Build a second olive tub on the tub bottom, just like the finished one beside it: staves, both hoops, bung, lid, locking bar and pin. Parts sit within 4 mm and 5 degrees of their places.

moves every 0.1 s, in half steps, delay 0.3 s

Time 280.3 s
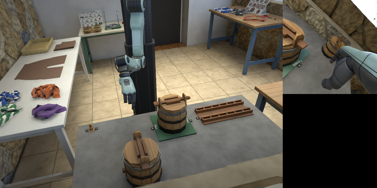C534 R465683493493600499525501403037t519519649i520598650m508552590r487548580e482658597

R403548506498502510500t500508500i500489500
R402548504498502510500t500502499i500496499
R402548504498502510500t501512497i502487497m500500497r500500497
R402548504498502510500t500501500i500498500m500501500r500501500
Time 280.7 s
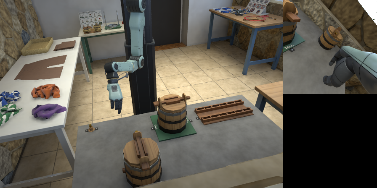C534 R446693494488599497525500403022t519528649i520586650m508552589r487548580e478658597

R400548503498502510500t500503500i500498500r500501500
R402548501496502508500t501512497i501488497m500500498r500500498
R403548500496502508500t500499500i500501500m500500501r500499501
R408546502496502508500t501506499i501494499m500500499r500500499
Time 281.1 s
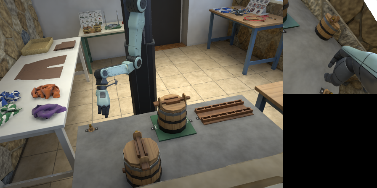C534 R420705495481598496524500403014t520533648i521580649m508553589r487549579e472657594

R416542500498502507500t499491503i498509503m500500502r500500502
R439530499500502506500i499506502
R463518500500500506500t499493501
R483508499498500504500t500497500
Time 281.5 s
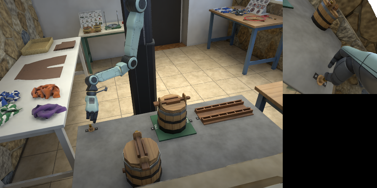C534 R400715495477597495522500403011t520535648i521578649m508552588r487549579e463654589

R496502498
hold
R500500500
hold
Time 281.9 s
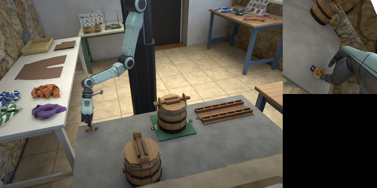C534 R397717495475597494522500402017t519531649i520582650m508552589r487549580e460653587

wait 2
R501506502
R501514502
R504524502
R503528500
